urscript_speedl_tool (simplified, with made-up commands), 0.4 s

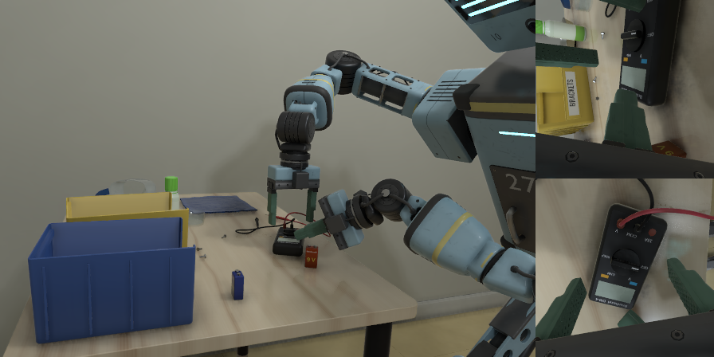R 65 256 922, 0 100 -1, 92 0 38, 85. L 84 272 856, -81 47 36, 43 88 -19, 0. Camera 1047, 1 18 98, 100 -4 0

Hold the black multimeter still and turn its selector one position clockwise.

right: speedl(in_tool([0.005, 0.002, 0.003, 0.00, -0.01, -1.42]), a=5)
right: rq_move(194)
left: speedl(in_tool([0.000, 0.000, 0.000, 0.00, 0.00, 0.00]), a=5)
left: rq_move(255)
